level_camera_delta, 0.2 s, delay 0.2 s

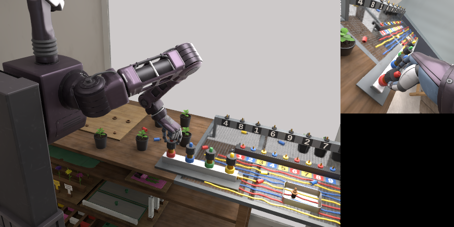R 37 657 1052, 0 100 0, 96 0 -28, 23, tips 13 15 104, 12 64 105, 6 38 52, -9 36 47, -19 35 42. Base. Camera 773, 2 45 89, 100 -5 0

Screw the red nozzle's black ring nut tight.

R500500500500417500506t499496500i501504500m500499508r500499506l501497506 B500500500
